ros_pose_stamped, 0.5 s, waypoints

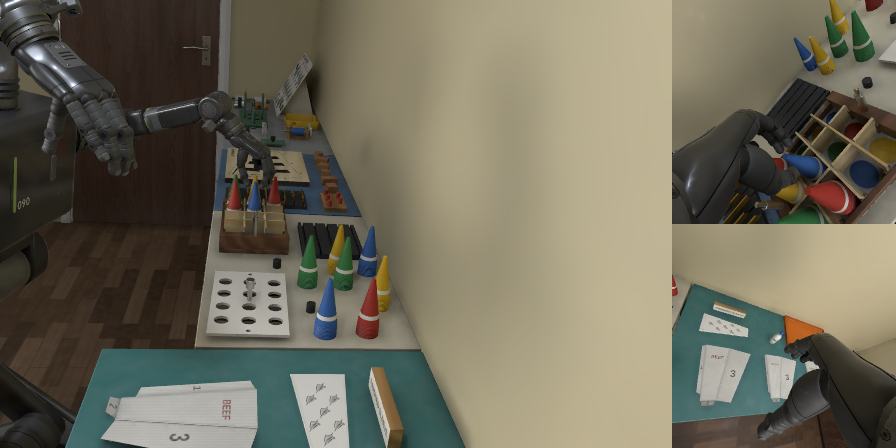R 399 -320 435, 0 0 -100, 99 -15 0, 96, tips 15 -12 123, 21 106 124, 4 106 125, -13 107 122, -28 104 102. L 384 501 138, 8 3 -100, -100 1 -8, 26, tips 14 -27 124, 24 -68 125, 6 -68 125, -10 -41 64, -22 -39 58. Base. Camera 819 -1018 680, -12 92 -38, 98 17 10
right_pose: {position: {x: 0.3992, y: -0.3200, z: 0.4352}, orientation: {x: -0.758, y: -0.652, z: -0.001, w: 0.000}}
right_gripper: {position: 0.0960}
right_thumb: {thumb_x: 0.0150, thumb_y: -0.0120, thumb_z: 0.1231}
right_index: {index_x: 0.0211, index_y: 0.1056, index_z: 0.1242}
right_middle: {middle_x: 0.0040, middle_y: 0.1063, middle_z: 0.1253}
right_ring: {ring_x: -0.0125, ring_y: 0.1067, ring_z: 0.1216}
right_little: {little_x: -0.0281, little_y: 0.1044, little_z: 0.1022}
left_pose: {position: {x: 0.3844, y: 0.5009, z: 0.1376}, orientation: {x: -0.704, y: 0.709, z: -0.015, w: 0.039}}
left_gripper: {position: 0.0260}
left_thumb: {thumb_x: 0.0145, thumb_y: -0.0265, thumb_z: 0.1244}
left_index: {index_x: 0.0241, index_y: -0.0676, index_z: 0.1254}
left_middle: {middle_x: 0.0060, middle_y: -0.0675, middle_z: 0.1254}
left_ring: {ring_x: -0.0098, ring_y: -0.0408, ring_z: 0.0644}
left_little: {little_x: -0.0217, little_y: -0.0395, little_z: 0.0583}
base: {forward: 0.0000, left: 0.0000, turn_left: 0.000}

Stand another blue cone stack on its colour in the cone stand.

right_pose: {position: {x: 0.4002, y: -0.3202, z: 0.4349}, orientation: {x: -0.758, y: -0.652, z: -0.001, w: 0.001}}
left_pose: {position: {x: 0.4634, y: 0.4675, z: 0.1717}, orientation: {x: -0.704, y: 0.709, z: -0.016, w: 0.039}}
left_gripper: {position: 0.0261}
left_thumb: {thumb_x: 0.0146, thumb_y: -0.0264, thumb_z: 0.1244}
left_index: {index_x: 0.0241, index_y: -0.0677, index_z: 0.1253}
left_middle: {middle_x: 0.0070, middle_y: -0.0676, middle_z: 0.1254}
left_ring: {ring_x: -0.0098, ring_y: -0.0397, ring_z: 0.0660}
left_little: {little_x: -0.0214, little_y: -0.0394, little_z: 0.0584}
base: {forward: 0.0000, left: -0.0004, turn_left: 0.000}
